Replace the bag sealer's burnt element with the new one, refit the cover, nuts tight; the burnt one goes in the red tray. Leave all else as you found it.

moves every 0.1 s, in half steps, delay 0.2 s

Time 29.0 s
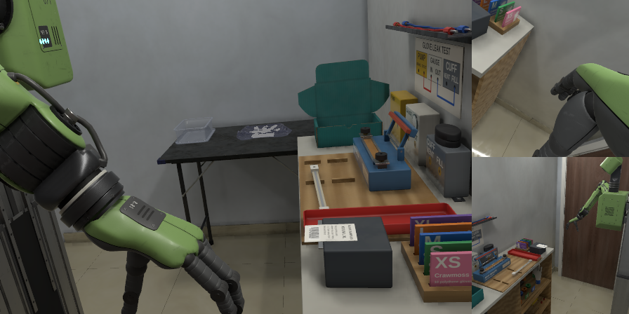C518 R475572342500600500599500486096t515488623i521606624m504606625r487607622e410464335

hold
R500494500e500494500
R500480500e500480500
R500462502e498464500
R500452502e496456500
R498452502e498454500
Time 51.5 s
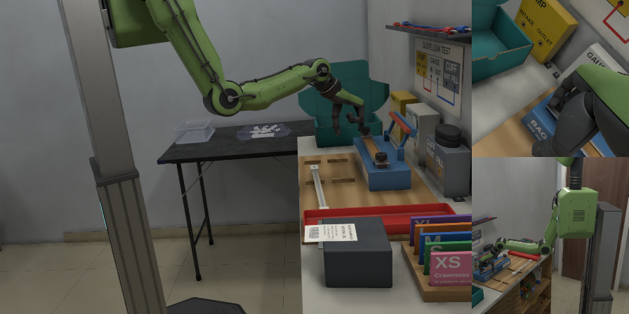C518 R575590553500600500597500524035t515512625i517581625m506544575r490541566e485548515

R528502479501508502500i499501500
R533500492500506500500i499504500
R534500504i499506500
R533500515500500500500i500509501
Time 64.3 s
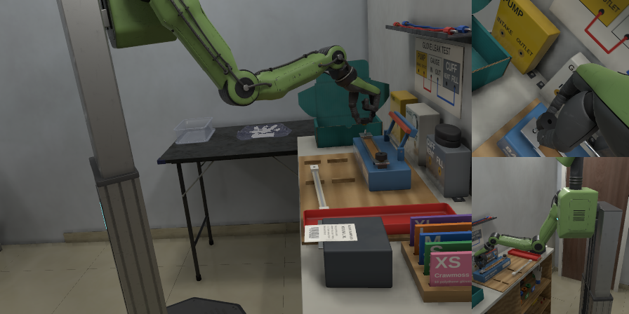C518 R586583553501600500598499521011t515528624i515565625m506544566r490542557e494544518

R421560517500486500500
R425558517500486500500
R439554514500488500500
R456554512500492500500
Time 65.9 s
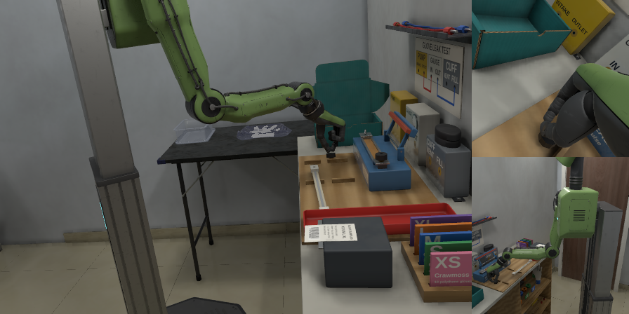C518 R562605558500600500594500535000t516540622i517552623m507544566r490542559e474551518

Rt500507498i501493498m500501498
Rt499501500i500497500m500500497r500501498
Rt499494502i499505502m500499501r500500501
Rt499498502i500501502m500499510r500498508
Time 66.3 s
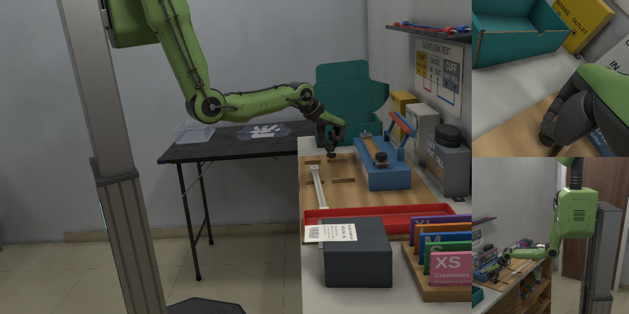C518 R562605558500600500594500535000t516541622i517552624m507545565r490542558e474551518

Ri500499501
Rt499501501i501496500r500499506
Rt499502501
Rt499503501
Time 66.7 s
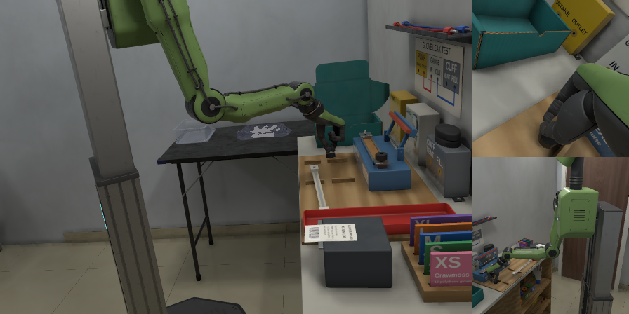C518 R562605558500600500594500535000t516540624i516554626m507544573r490540565e474551518

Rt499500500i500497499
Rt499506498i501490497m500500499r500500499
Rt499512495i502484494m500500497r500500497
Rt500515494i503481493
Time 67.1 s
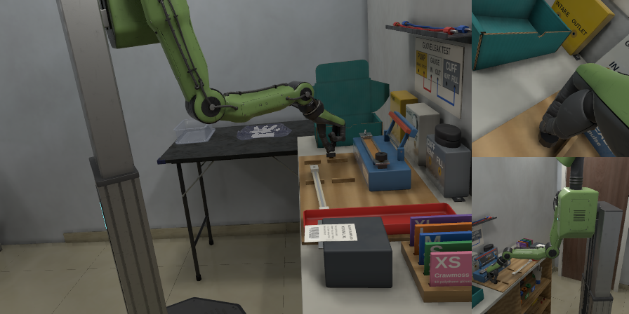C518 R562605559500600500594500535000t517541625i517553626m507544574r490540566e474551518

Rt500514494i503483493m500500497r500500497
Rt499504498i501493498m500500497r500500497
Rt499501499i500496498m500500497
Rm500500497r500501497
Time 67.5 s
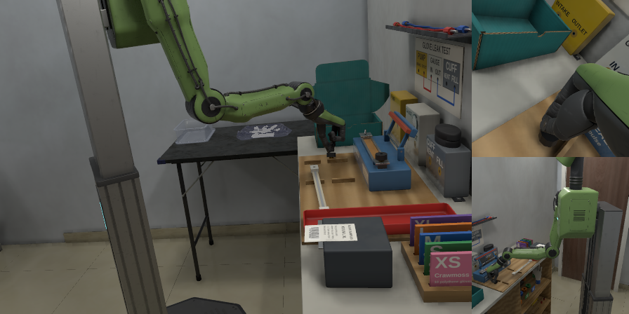C518 R562605559500600500594500535000t517542624i518552626m507544571r490540562e474551518

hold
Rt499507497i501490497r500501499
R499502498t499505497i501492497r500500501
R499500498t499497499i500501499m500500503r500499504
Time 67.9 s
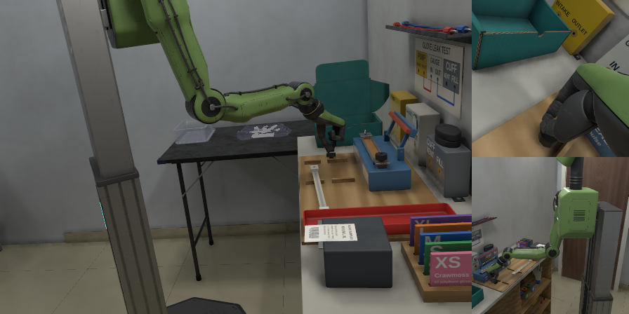C518 R562605558500600500594500535000t517541624i517552626m507544567r490541559e474551518

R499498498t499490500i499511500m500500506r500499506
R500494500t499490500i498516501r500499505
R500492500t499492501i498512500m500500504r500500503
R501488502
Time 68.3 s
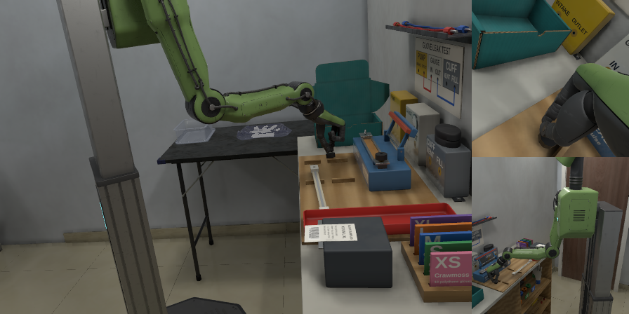C518 R562605558500600500594500535000t516535623i517555626m507544572r490540564e474551518

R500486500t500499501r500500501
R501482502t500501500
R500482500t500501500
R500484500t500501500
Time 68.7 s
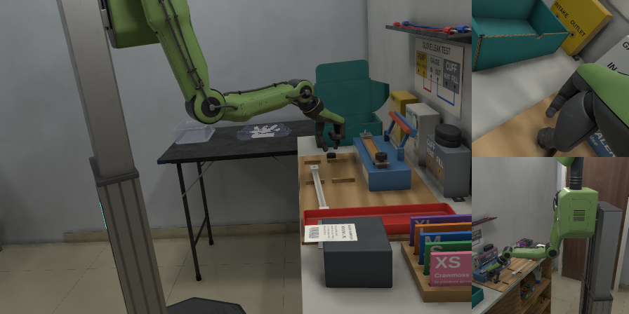C518 R562602558500600500594500535010t515529624i515564626m507544574r490540566e473551518

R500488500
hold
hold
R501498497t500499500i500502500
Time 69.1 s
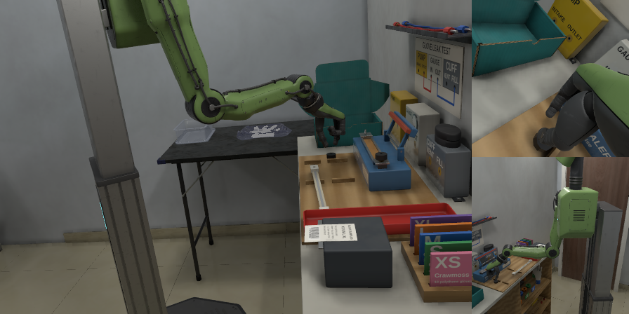C518 R562599558500600500594500535009t515530624i515564626m507544574r490540566e473551518

R504492483500504500500t500490500i500510500
R508484465500510500500t500482500i500518500
R513476444500518500500t500484500i500517500
R516470430500524500500t500490500i500510500
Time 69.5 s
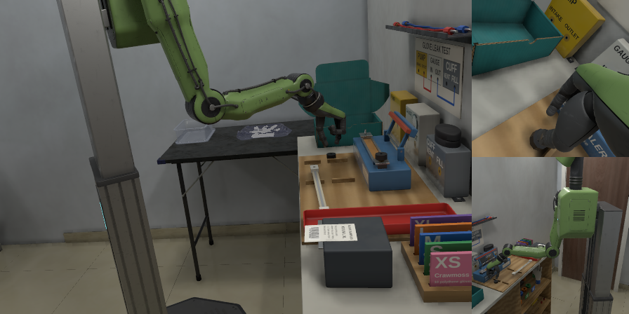C518 R563598555500600500595500532022t515522624i515574626m507544574r490540566e474551516

R518468423503530501500
R517470419503534501500i500500499
R517474419503536503500
R518476423503536503500
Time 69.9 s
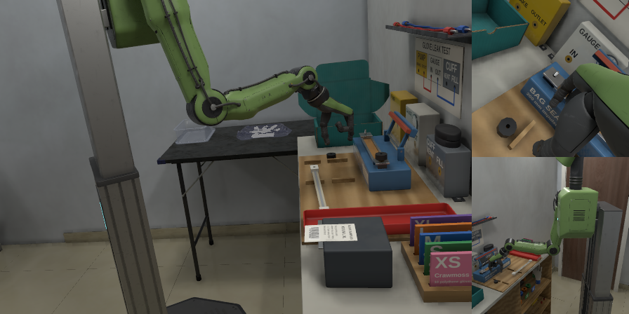C518 R566592540500600501599500512037t515512624i515583626m507544574r490540566e476551505

R519478425503536503500i500499500
R517480425501536502500
R518480427501536502500
R516480428501536502500
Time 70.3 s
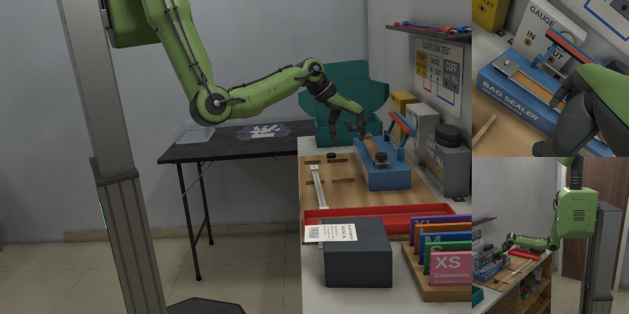C518 R570587525499600503599502487036t515512624i515582625m507544574r490540566e480548494

R518482427499536503500
R517484425498536501500
R516484428498534501500
R514488429496530500500
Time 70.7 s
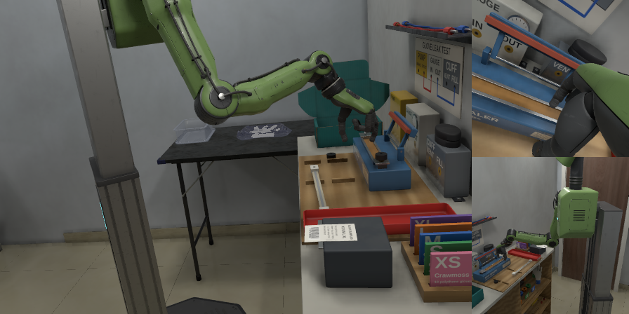C518 R573584510498600504592503462036t515512624i515582625m507544574r490540566e484544486

R514490435496524500500
R512492442495520498500
R508494454496514500500
R506496466496510500500
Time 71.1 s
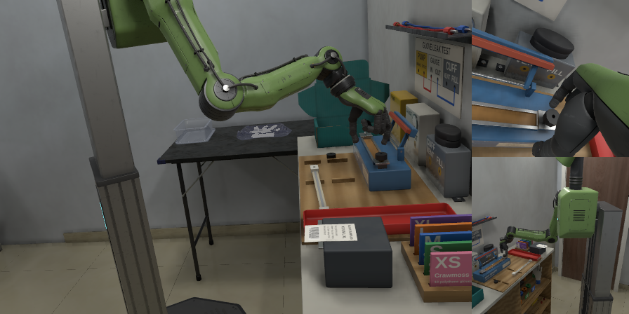C518 R576582497500600502584501445036t515512624i515582625m507544574r490540566e487540480

R504496482
hold
hold
hold
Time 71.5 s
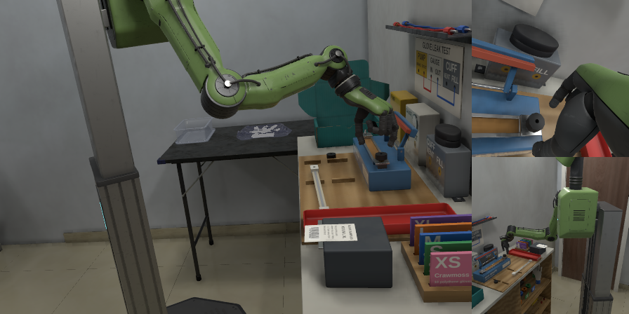C518 R577581493500600500581500442036t515512624i515582625m507544574r490540566e488539478

R503512501500494500500
R505522502499488498500
R504532505499486498500
R503532503500488500500
R501532502500492500500
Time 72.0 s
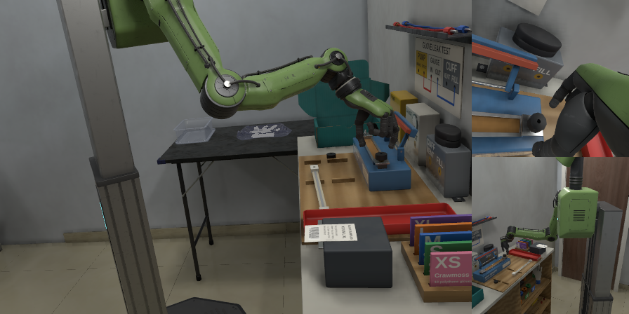C518 R578584493501600499584499446036t515512624i515582625m507544574r490540566e487539478

R501526502
R501518502
R500506500500500500500
R500500500
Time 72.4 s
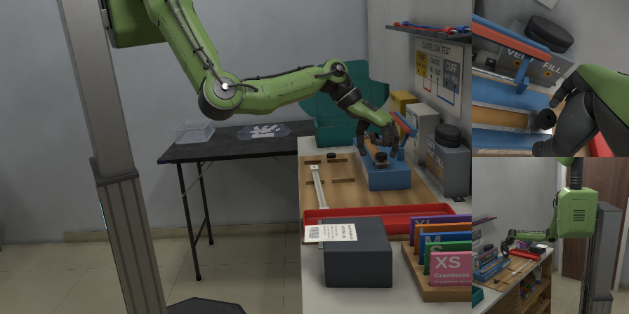C518 R578590493500600500587500450036t515512624i515582625m507544574r490540566e486540480

hold
R499500503
R491500516500492500500
R484498532500486500500
R478498534500486500500
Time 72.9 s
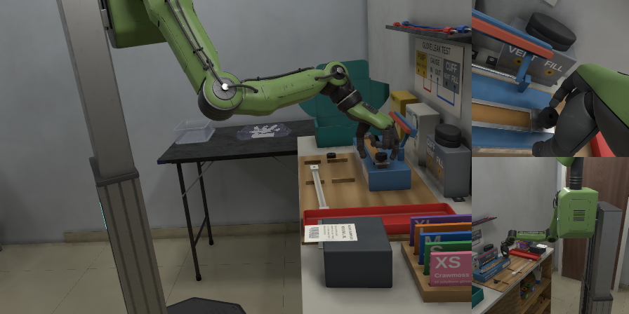C518 R578590494500600500588500452036t515512624i515582625m507544574r490540566e486541480

R476498528500488500500
R470502518500492500500i500496500
R467502510i500493500
R464502496i499492500
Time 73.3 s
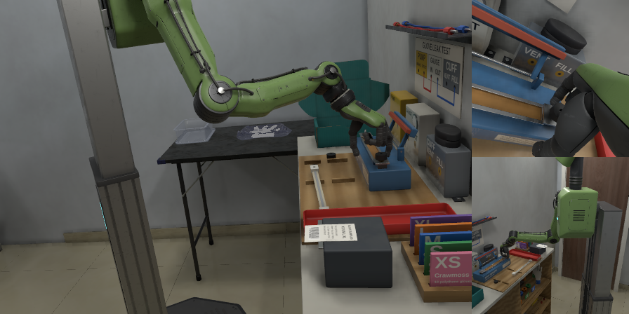C518 R574590499501600500591500459039t515512624i515587625m507544574r490540566e482542480

R468502484499506503500i498492500
R478502474499510503500
R493500469500514500500
R508502469500516500500i499502500
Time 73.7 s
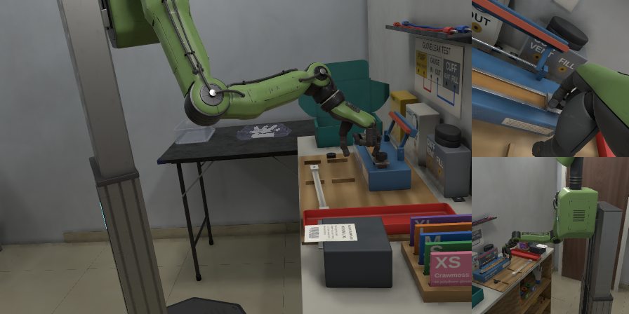C518 R568590499500600500591500459034t515512624i516577625m507544574r490540566e478542477

R519500476500514500500i500504500
R529500487500510500500i500506500
R534498494i500507500
R536498504500498500500i501508500
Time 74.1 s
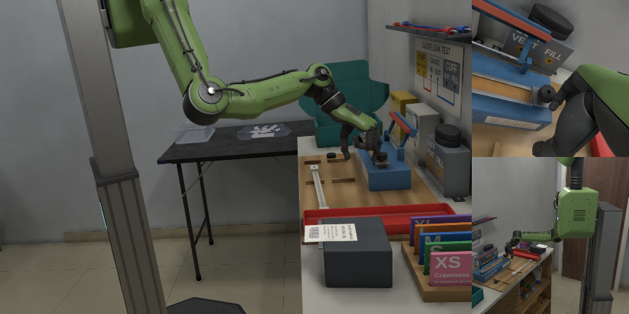C518 R569590493500600500587500450033t515512624i514576625m507544574r490540566e480541476

R531500514500494500500
R520498525500488500500i502503500
R508498531500486500500i501500500
R492498529500486500500i501498500
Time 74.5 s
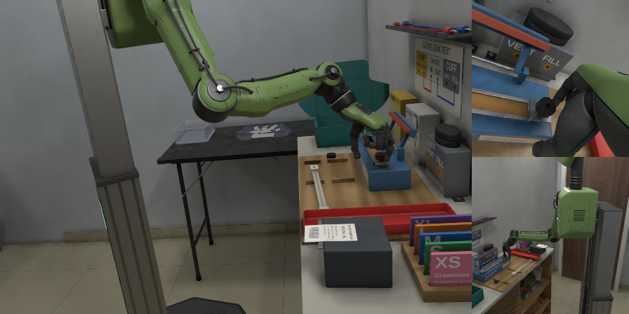C518 R576590495500600500588500452038t515512624i515586625m507544574r490540566e484541479

R481500524500488500500
R472500517500492500500i500496500
R467500508i500493501
R465500498i499492501
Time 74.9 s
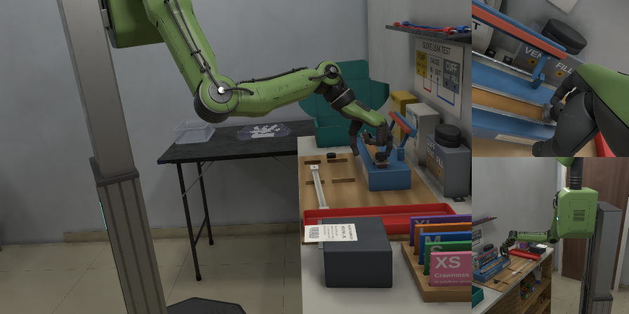C518 R574590499500600500591500459039t515512624i516588625m507544574r490540566e482542480

R469502486500506500500i499492500
R478502474500512500500i498494500
R490502467500514500500i498498499
R505502468500516500500i497502500
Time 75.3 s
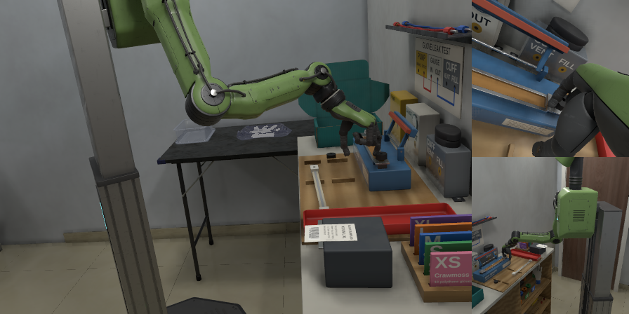C518 R568590499501600500591500458034t515512624i517577626m507544574r490540566e478542477

R518502474500514500500i498503500
R530500482498510501500i499506500
R535500491i500508500
R536498504500500500500i500508500
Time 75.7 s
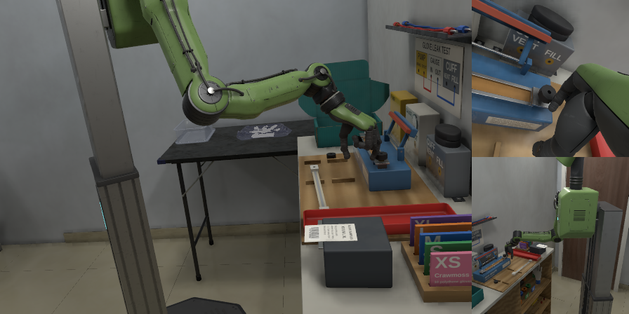C518 R569590493500600500587500450032t515512624i514575625m507544574r490540566e480541475

R532498516500494500500i501507500
R521498526500490500500
R508498531500486500500
R492498529499486498500i501499500
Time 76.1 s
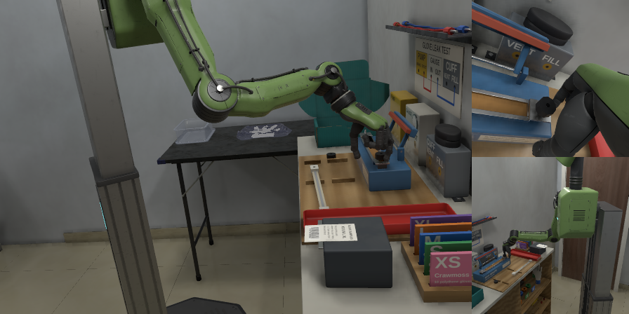C518 R576590494500600500587500451037t515512624i514585625m507544574r490540566e485541479

R481498524499488498500i501497500
R472500517500492500500i501496500
R467502508i501493500
R467502497500502500500i500491500
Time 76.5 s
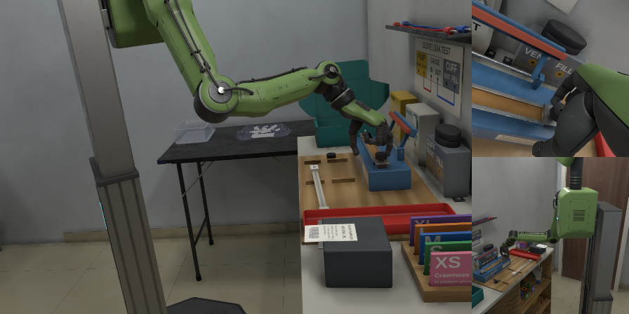C518 R574590499500600500591500459040t515512624i515589625m507544574r490540566e482542480

R469500486500506500500i499491500
R478500474500510500500i498493500
R490502467500514500500
R507502467501516502500i498500501
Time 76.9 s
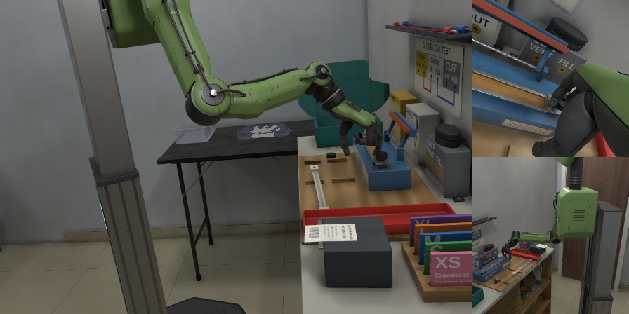C518 R568590499501600500591500459035t515512624i517579625m507544574r490540566e478542476

R518502474501514502500i498503501
R529500485500510500500i498505500
R534498494i499507500
R536498504500498500500i500508500
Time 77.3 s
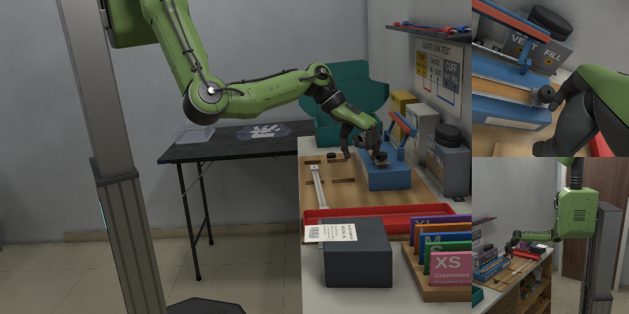C518 R569590493500600500586500450032t515512624i514574626m507544574r490540566e480541475

R530498512500494500500i501507500
R520498514i502504500
hold
Ri501499500
